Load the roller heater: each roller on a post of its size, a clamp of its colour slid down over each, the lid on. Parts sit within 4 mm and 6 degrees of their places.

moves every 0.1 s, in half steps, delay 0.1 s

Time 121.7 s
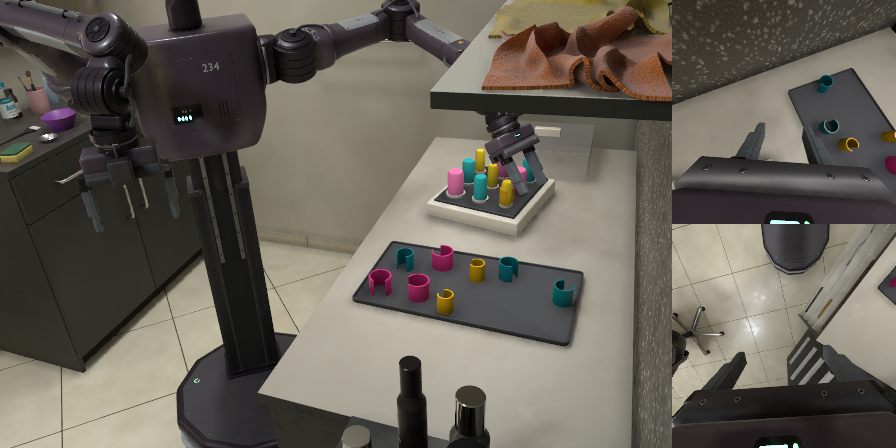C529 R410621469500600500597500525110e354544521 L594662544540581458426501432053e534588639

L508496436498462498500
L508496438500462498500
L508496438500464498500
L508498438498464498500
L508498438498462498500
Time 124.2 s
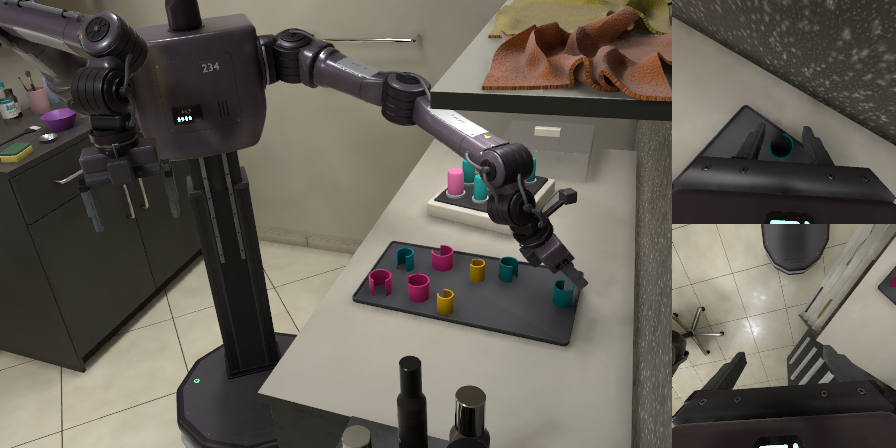C529 R410621469500600500597500525110e353544521 L601688498562578506510500401053e525610559

L494540506
L494524506
hold
hold
L494496506500500500484
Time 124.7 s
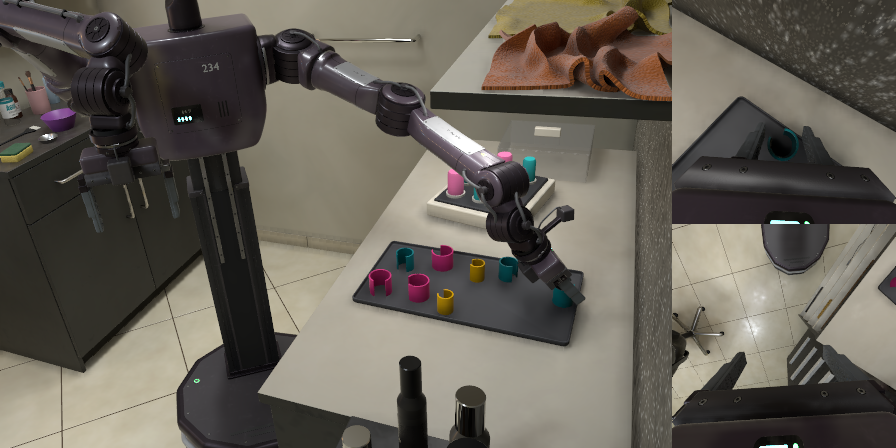C529 R410621469500600500597500525110e353544521 L601694498562578506510500401053e523613558

hold
hold
hold
hold
hold
L496494504500500500496
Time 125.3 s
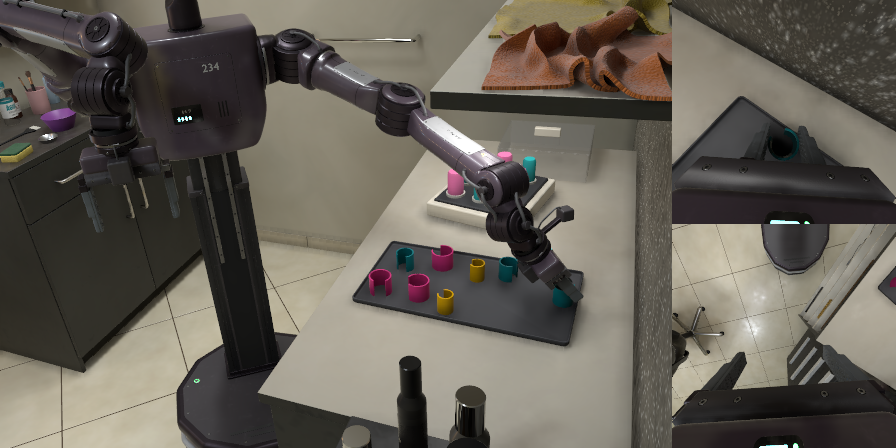C529 R410621469500600500597500525110e353544521 L600694498562578507510500401039e523613557

hold
L494496504
hold
hold
hold
hold
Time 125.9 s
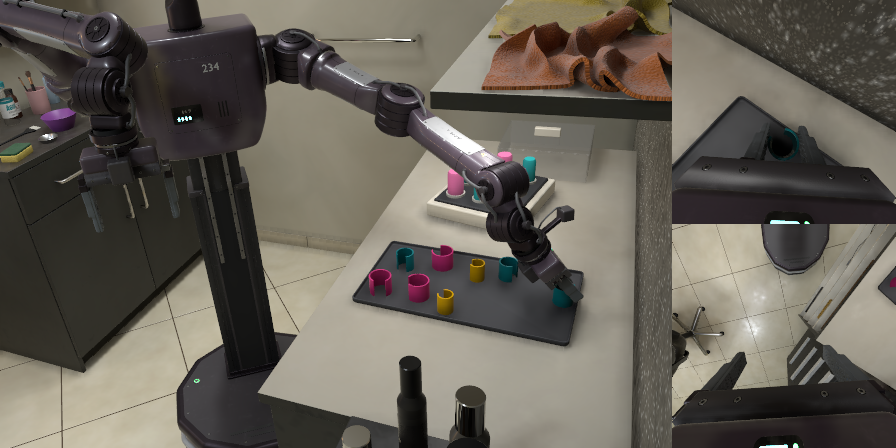C529 R410621469500600500597500525110e353544521 L601694498562579507510500401039e522613557

L494494506
L492494506
hold
L494496506
hold
hold
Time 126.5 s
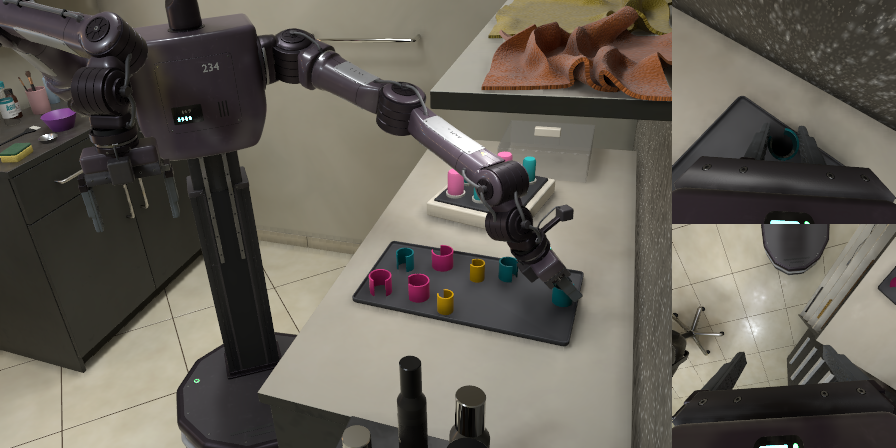C529 R410621469500600500597500525110e353544521 L600694498562579507510500401039e523613558

L496472504
L496446504
L496416506
L496398510
L498394524
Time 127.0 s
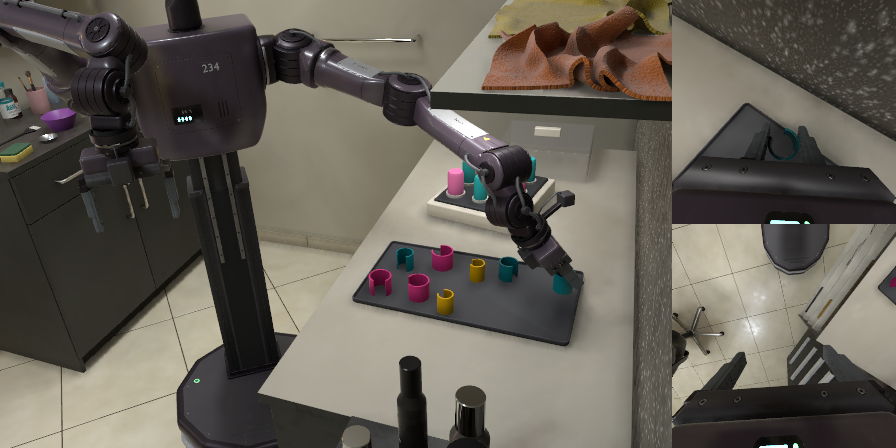C529 R410621469500600500597500525110e353544521 L600680499562578506510500400039e530606564

L500406538500502500500
L502434546500508500500
L504462548500518500500
L504480552500526500500
L504490562500532500500
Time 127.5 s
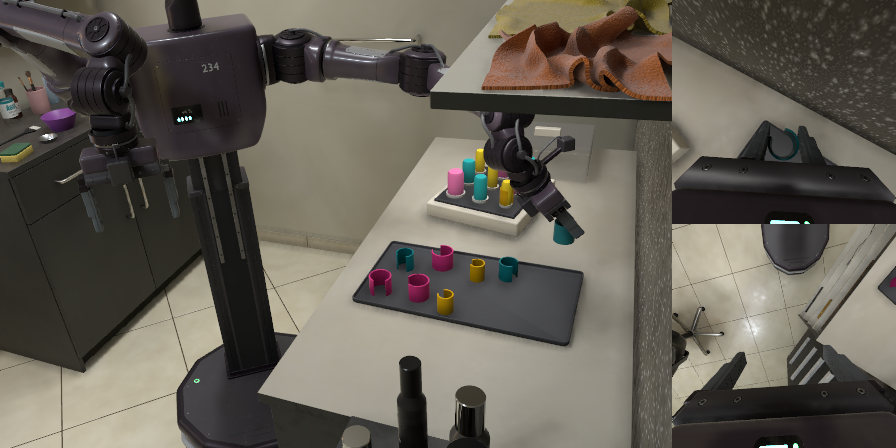C529 R410621469500600500597500525110e353544521 L601662509562578500500500400039e540599584

L506494578500536500500
L506496592500538500500
L506498600500538502500
L506498600500538502500
L506498598500538500500
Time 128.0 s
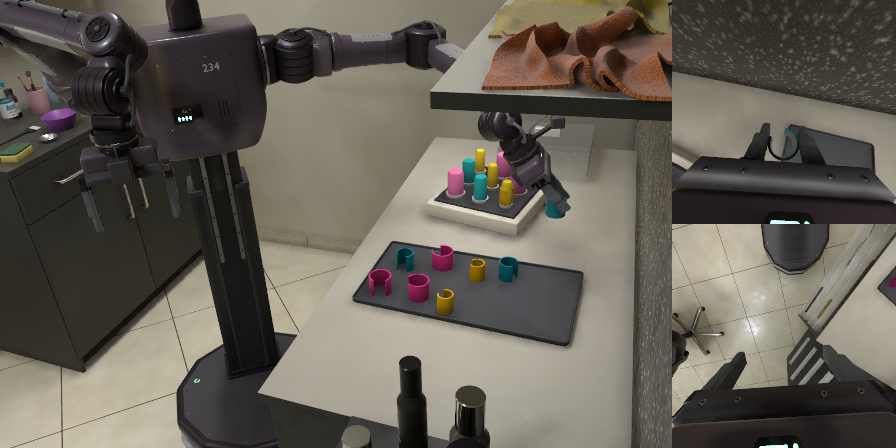C529 R410621469500600500597500525110e353544521 L604661533558579479466500406039e541593622

L506498598498536500500e462474608
L506498598498536500500
L506498598500538500500
L506498600500538500500
L506498598500536500500
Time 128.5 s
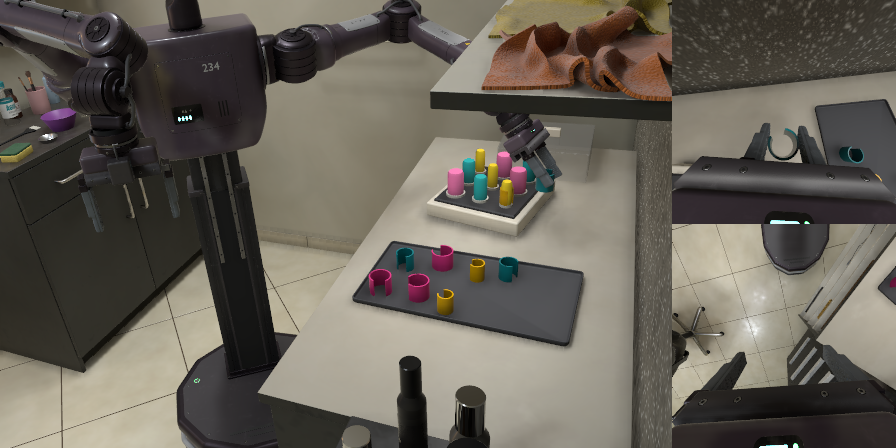C529 R409621469500600500597500525110e354544521 L606661560547578460435500424039e528585648

L504498600500536500500e466484540
L504498600500538500500e472488530
L504498602500538500500e480484518
L504498600500538500500e490488508
L504498596500536500500
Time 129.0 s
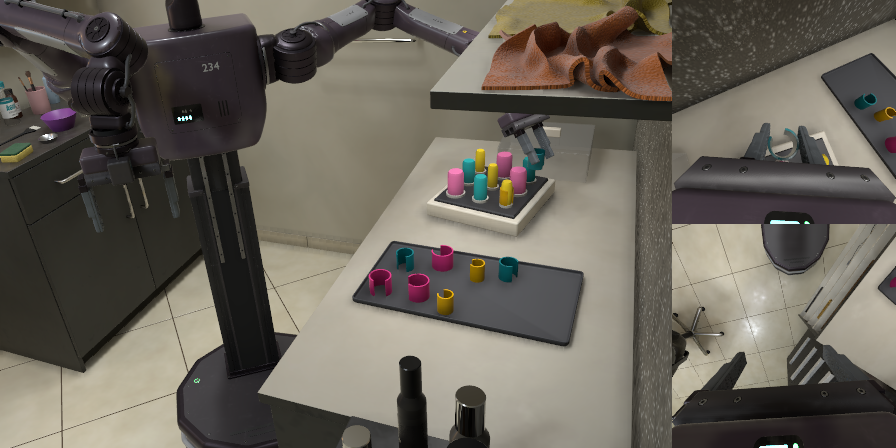C529 R409621469500600500597500525110e354544521 L608661588530578446412500452039e520580656

L504498588500532500500
L500504566500524500500
L498508538500514500500
L498506516500506500500
hold
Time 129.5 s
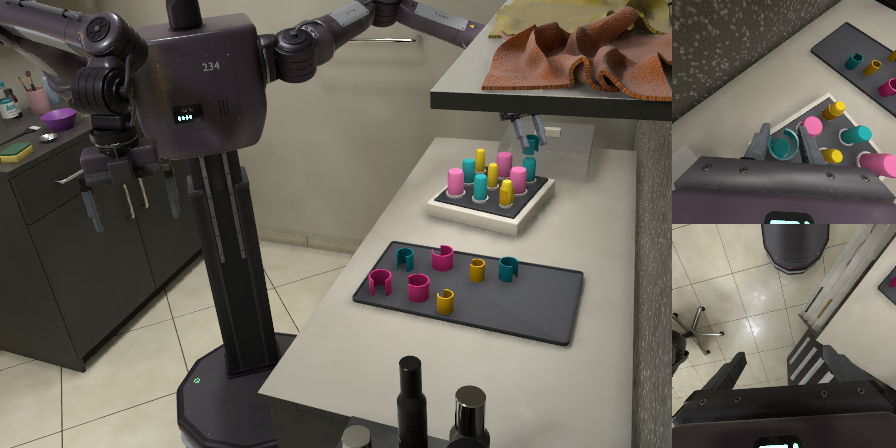C529 R410621469500600500597500525110e354544521 L609663605517578440404500473039e522579654

hold
hold
hold
hold
L498500500
L500500498
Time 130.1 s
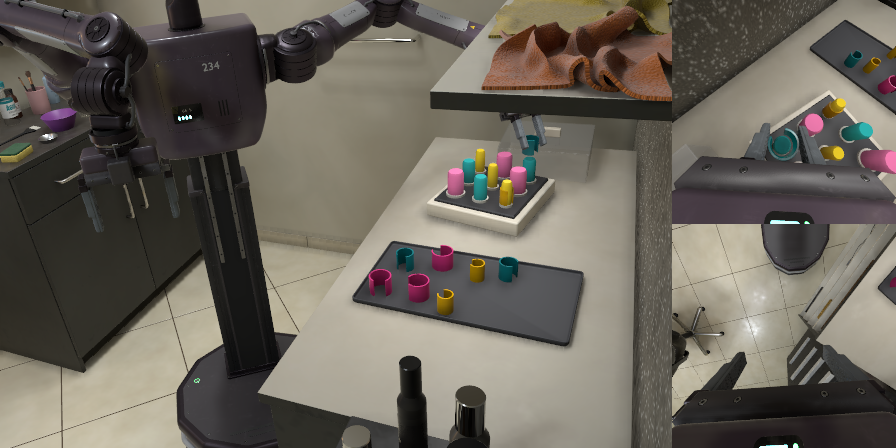C529 R410621469500600500597500525110e354544521 L609663605517578440404500473039e522579654

hold
hold
hold
L496516504
L496536504
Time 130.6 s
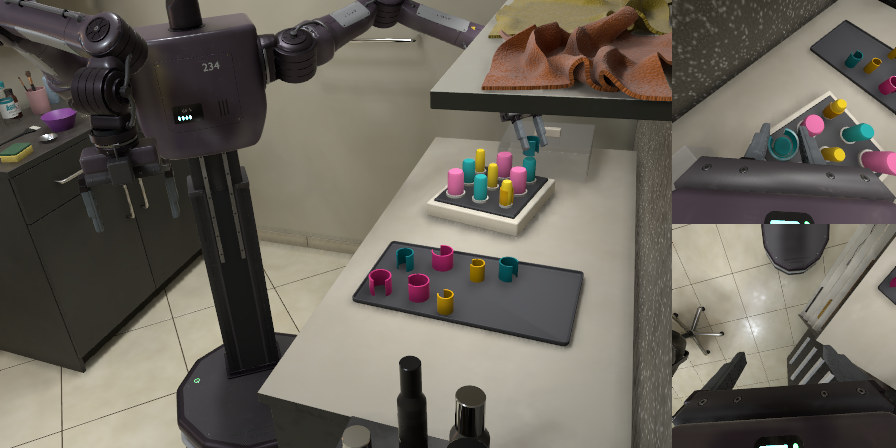C529 R409621469500600500597500525110e354544521 L609665605517578440404500473039e523580654

L498550502
L498560500
L498560500
L498550500
L498528502
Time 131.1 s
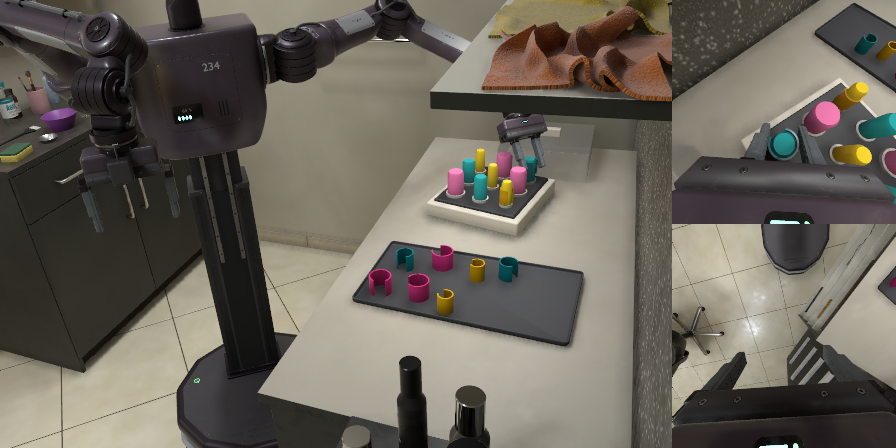C529 R410621469500600500597500525110e354544521 L609680605517578440404500473039e526588651

hold
L498500504
hold
L498500502500500500511
hold
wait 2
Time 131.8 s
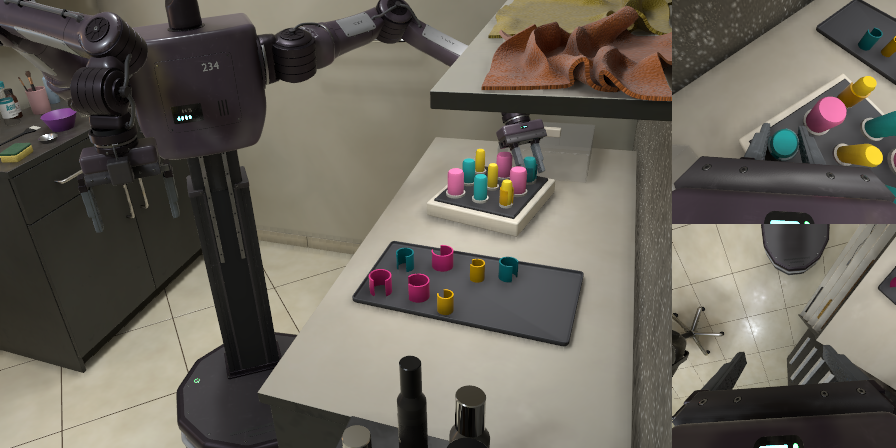C529 R409621469500600500597500525110e354544521 L609681605517578440404500473039e526588651

L498500502
hold
L496492502
L496474502
L496452502
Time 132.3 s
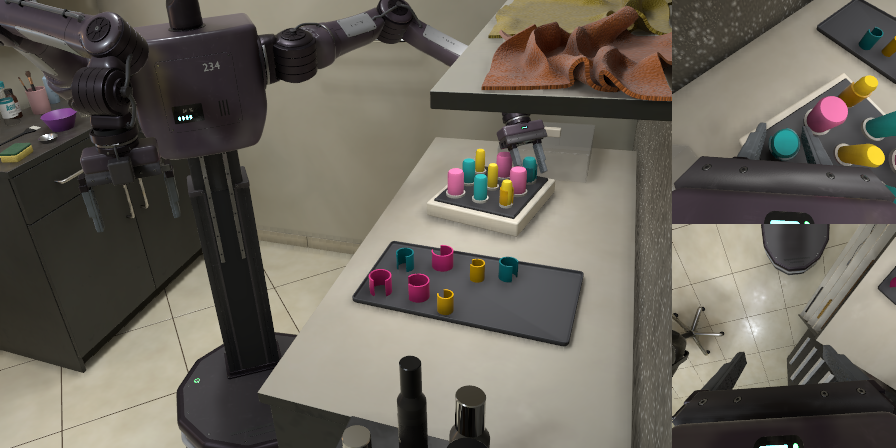C529 R410621469500600500597500525110e354544521 L610681605517578440404500473050e526587651

L494424498e486466510
L488408490500500500510e480460514
L464430464502500502500
L440462438504500502500
L428484424506500502500
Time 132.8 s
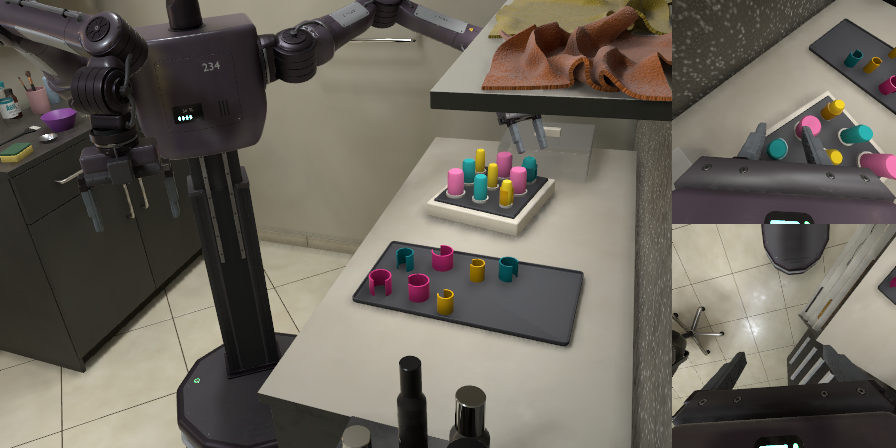C529 R409621469500600500597500525110e354544521 L604663600517579441404500473060e519577656

L426494422
L426500422504500502500e490500510
L426500422504500502500
L424498422504500502500
L424498422506498502500
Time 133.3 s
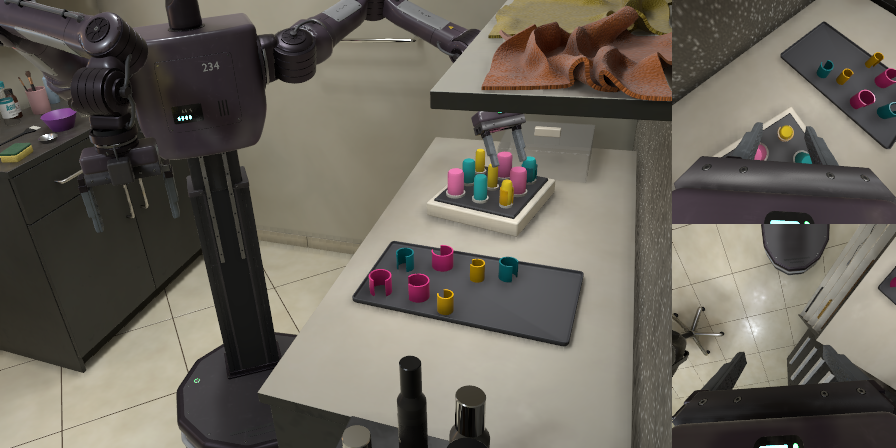C529 R410621469500600500597500525110e354544521 L584662578516582445404500472060e516575658

L424498422
L424498422504500502500e524516480
L426498422506500502500
L426500422504500502500
L426500424504500502500
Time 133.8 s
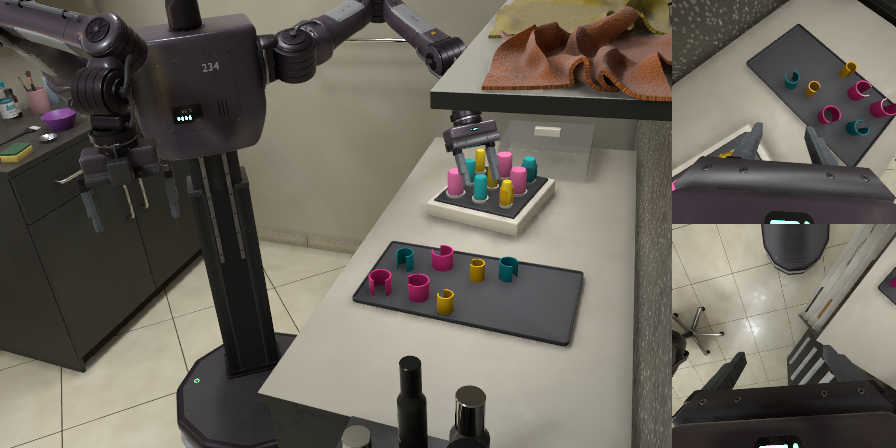C529 R409621469500600500597500525110e354544521 L564662555515585450404500471060e523577653

L426502424506500502500
L428516426506500502500
L434534432504500502500
L452564452
L472584474
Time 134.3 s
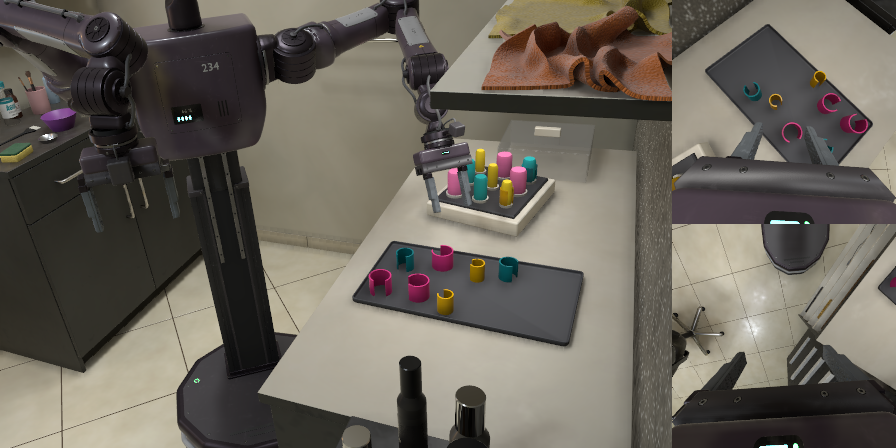C529 R409621469500600500597500525110e354544521 L545668535514588454404500471060e535584637

L486576492500498500500
L496554502
L498528504
hold
hold
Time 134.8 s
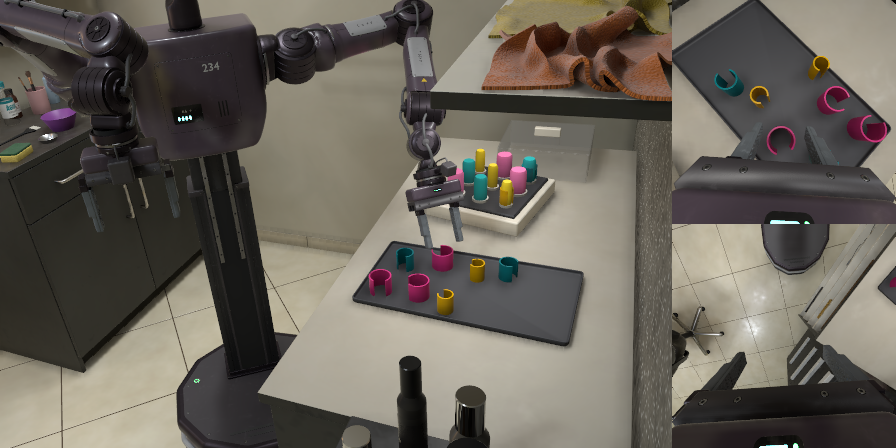C529 R410621469500600500597500525110e354544521 L543684533514588454405500470060e537587631

L498498502
L498502502
L500520504
L502538506
L502544504
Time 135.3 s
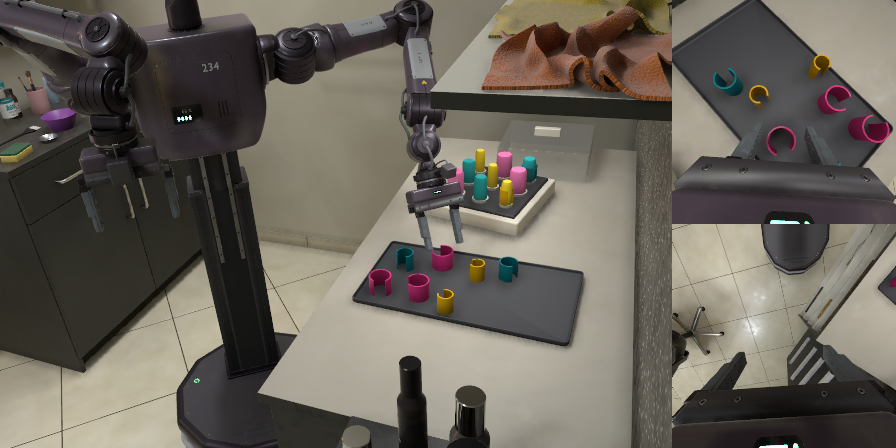C529 R409621469500600500597500525110e354544521 L543687533514588454405499470060e538588630

L500542502
L498526502
hold
hold
L498496502500500498484
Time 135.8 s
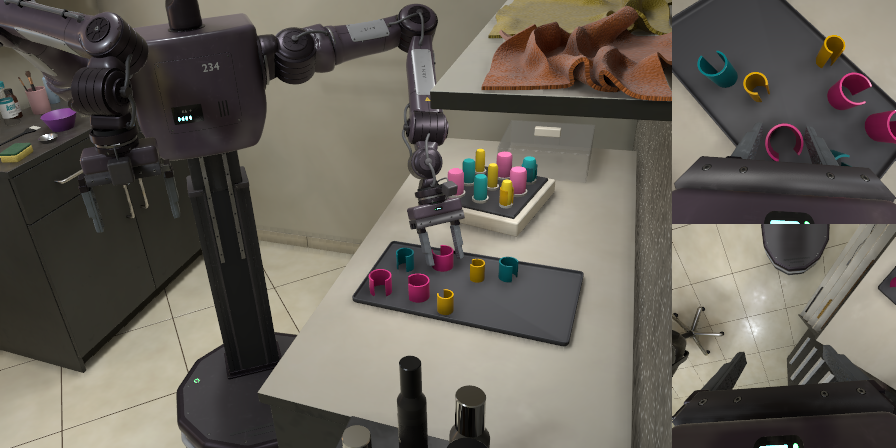C529 R410621469500600500597500525110e354544521 L544695533514588454405500470060e539590627

hold
hold
hold
hold
hold
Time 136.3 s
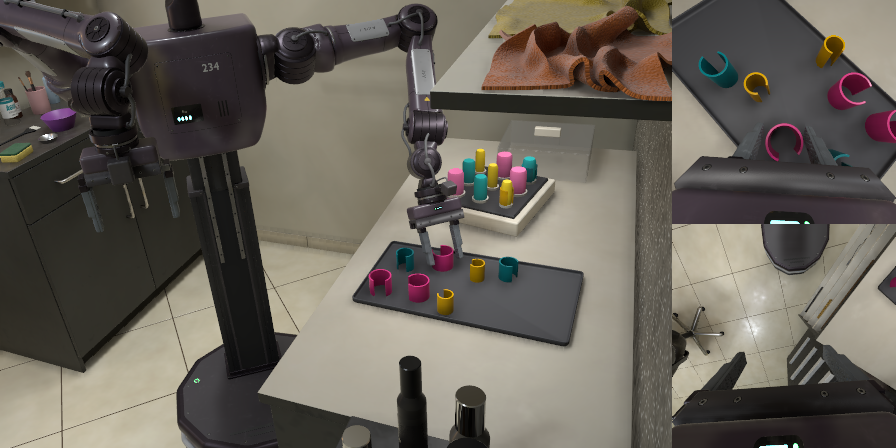C529 R410621469500600500597500525110e354544521 L544695533514588454405500470046e539590627

hold
hold
L498476502500500500497
L498450502
L496424502e490488526
L500402504e484488538
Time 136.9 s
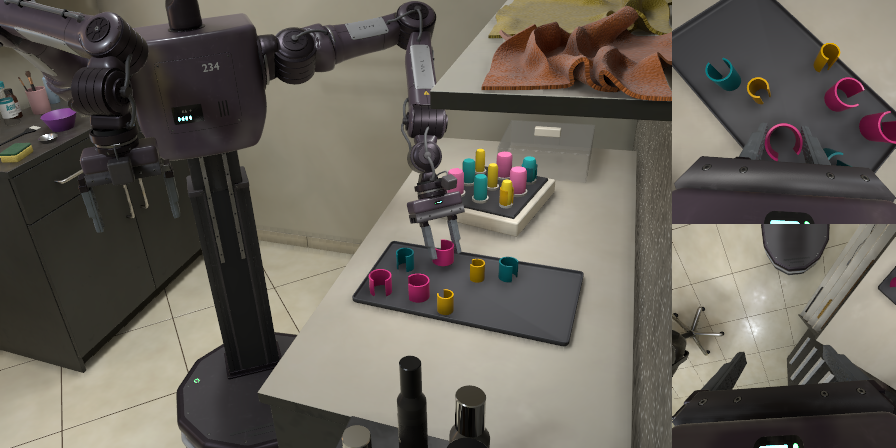C529 R410621469500600500597500525110e354544521 L544687533514588454405500470046e537587632

L512396514
L524406530
L544430548
L560456566
L568476576
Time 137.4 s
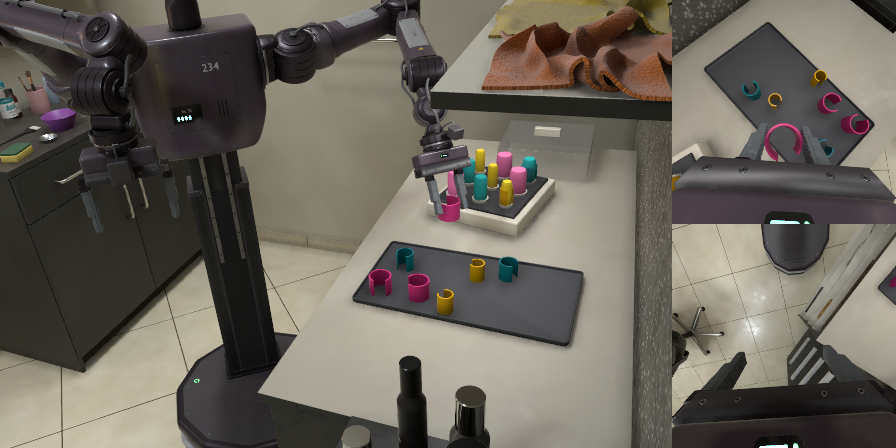C529 R409621469500600500597500525110e354544521 L551664542514588454405500470046e529580646

L572492578e468484538
L572500580e474490528
L572498578e478490524
L572498580
L570498580
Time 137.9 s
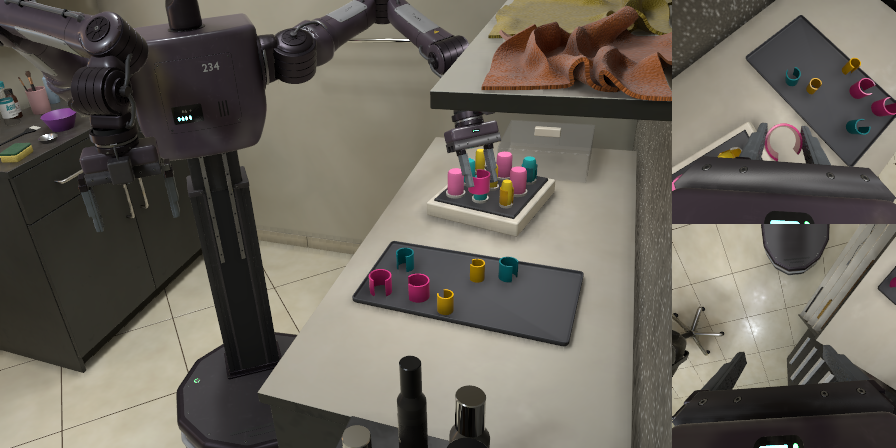C529 R410621469500600500597500525110e354544521 L572662563514588454405500470046e521576654

L570498580
L572498578
L570500580e508498490
L566500576e512504488
L550504556e514508488
